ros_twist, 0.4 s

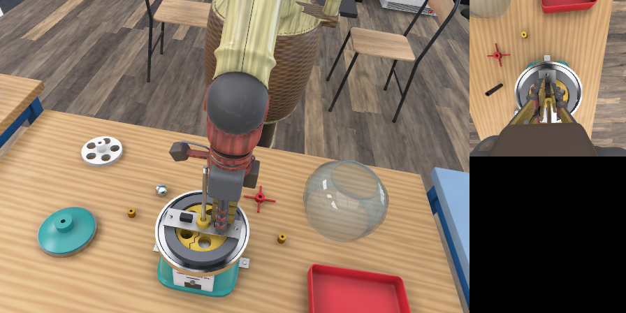R 711 72 878, 1 0 -100, 99 11 1, 11. Base. Camera 1051 134 1422, -68 -11 -73, -26 96 9

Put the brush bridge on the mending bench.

twist: {linear: {x: -0.002, y: 0.000, z: 0.185}, angular: {x: 0.00, y: 0.00, z: 0.00}}
gripper: {position: 0.000}
cmd_vel: {linear: {x: 0.000, y: 0.000}, angular: {z: 0.000}}
